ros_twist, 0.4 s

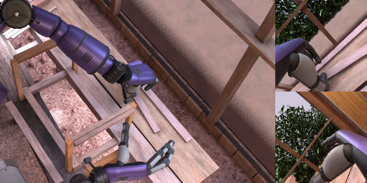R 784 -315 256, 86 50 0, 50 -86 4, 168, tips 26 -19 216, 37 182 218, 7 183 219, -22 184 213, -49 181 180. L 998 -26 45, 12 7 -99, -99 12 -11, 26, tips 29 -45 196, 29 -119 197, 11 -76 129, -17 -70 116, -37 -68 104. Camera 176 -742 1644, 42 37 -83, 79 -59 13

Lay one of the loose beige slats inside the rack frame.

right_twist: {linear: {x: 0.000, y: 0.000, z: 0.000}, angular: {x: 0.00, y: 0.00, z: 0.00}}
right_gripper: {position: 0.168}
right_thumb: {thumb_x: 0.000, thumb_y: 0.000, thumb_z: 0.000}
right_index: {index_x: 0.000, index_y: 0.000, index_z: 0.000}
right_middle: {middle_x: 0.000, middle_y: 0.000, middle_z: 0.000}
right_ring: {ring_x: 0.000, ring_y: 0.000, ring_z: 0.000}
right_little: {little_x: 0.000, little_y: 0.000, little_z: 0.000}
left_twist: {linear: {x: -0.037, y: 0.021, z: -0.034}, angular: {x: 0.07, y: -0.01, z: -0.06}}
left_gripper: {position: 0.026}
left_thumb: {thumb_x: 0.000, thumb_y: 0.000, thumb_z: 0.000}
left_index: {index_x: 0.000, index_y: 0.000, index_z: 0.000}
left_middle: {middle_x: 0.000, middle_y: 0.000, middle_z: 0.000}
left_ring: {ring_x: 0.000, ring_y: 0.000, ring_z: 0.000}
left_little: {little_x: 0.000, little_y: 0.000, little_z: 0.000}
